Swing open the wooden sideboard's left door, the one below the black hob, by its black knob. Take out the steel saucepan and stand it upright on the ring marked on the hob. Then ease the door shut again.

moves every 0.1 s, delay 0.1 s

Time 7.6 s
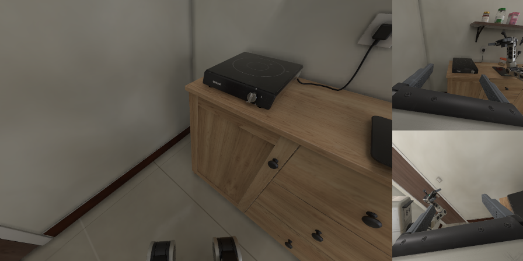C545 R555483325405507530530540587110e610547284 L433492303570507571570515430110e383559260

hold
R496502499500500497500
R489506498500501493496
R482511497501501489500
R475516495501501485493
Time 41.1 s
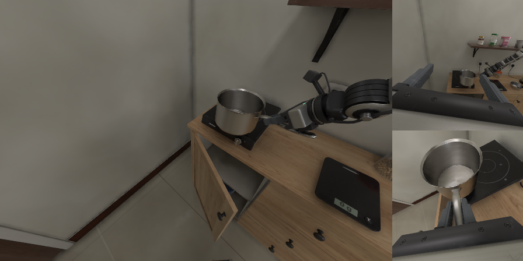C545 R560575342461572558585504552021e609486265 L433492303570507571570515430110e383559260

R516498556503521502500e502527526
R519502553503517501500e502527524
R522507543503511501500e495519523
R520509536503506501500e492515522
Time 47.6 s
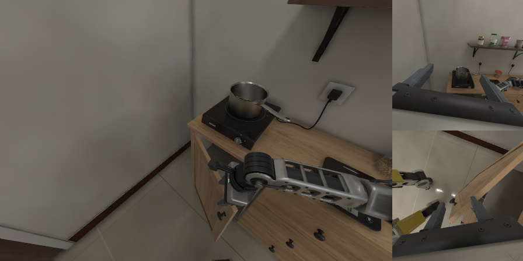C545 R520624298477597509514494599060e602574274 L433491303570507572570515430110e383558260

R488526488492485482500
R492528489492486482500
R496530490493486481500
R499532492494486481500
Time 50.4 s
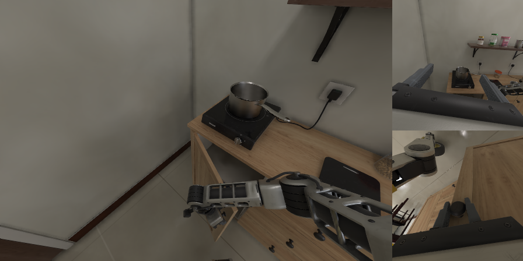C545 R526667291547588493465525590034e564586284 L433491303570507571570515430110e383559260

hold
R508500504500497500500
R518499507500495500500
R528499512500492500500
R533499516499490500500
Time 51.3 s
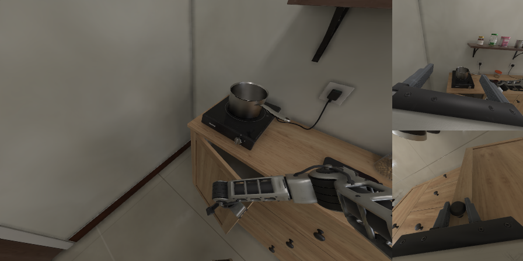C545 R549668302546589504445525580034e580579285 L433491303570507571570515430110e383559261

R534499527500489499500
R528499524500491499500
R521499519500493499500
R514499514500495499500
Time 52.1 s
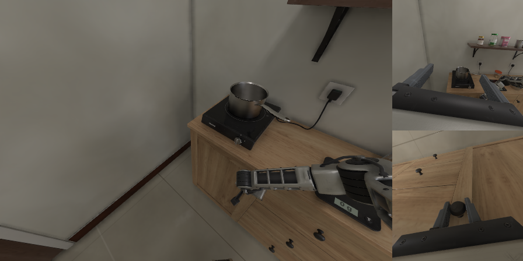C545 R568668318544588515428525565034e592571286 L433491303570507571570515430110e383559260

hold
hold
hold
R499499500500500499526
hold
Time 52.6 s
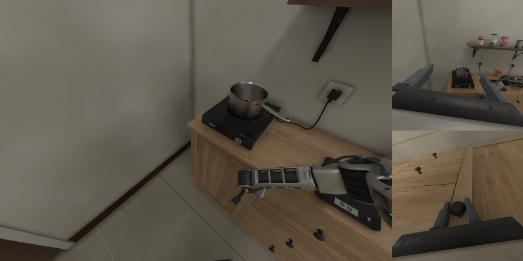C545 R569668318544588515428525565034e593570286 L433491303570507571570515430110e383559260

R499499500
hold
R497498498499500500504
R492493494
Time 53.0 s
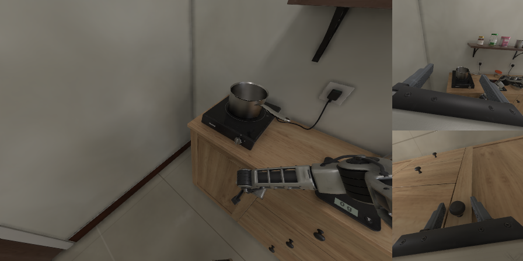C545 R569667318545588515428525565064e592570286 L433491303570507571570515430110e383559260

R487488491500500500506
R484484488
R480481484500500500508
R476478480
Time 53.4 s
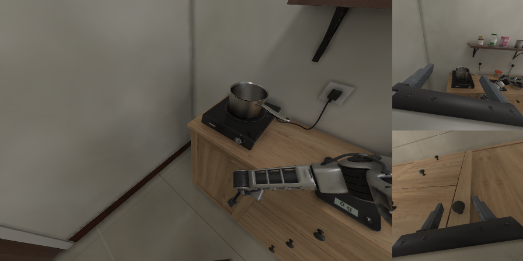C545 R563661314544588515428525564078e593569287 L433491303570507571570515430110e383559260

R475478478500501500506
R476479478
R479482480500500500505
R482485483
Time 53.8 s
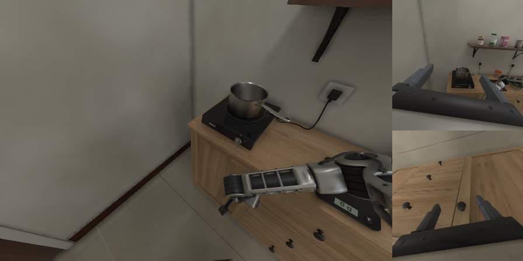C545 R553653305544588515428525565084e591569288 L433491303570507571570515430110e383559260

R486489487
R490492491
R494495495
hold
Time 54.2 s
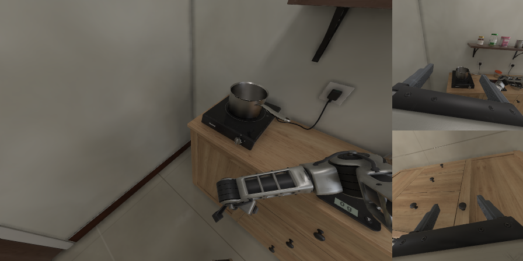C545 R546647299544588515428525565089e589570289 L433491303570507571570515430110e383559260

hold
hold
hold
hold
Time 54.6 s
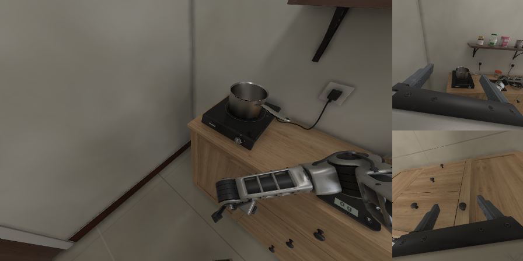C545 R546647299544588515428525565089e588570289 L433491303570507571570515430110e383559260

hold
hold
hold
hold
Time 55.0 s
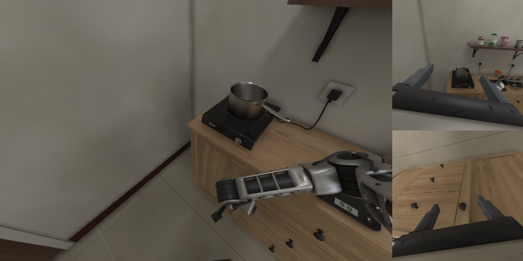C545 R546647299544588515428525565089e588570289 L433491303570507571570515430110e383559260

done
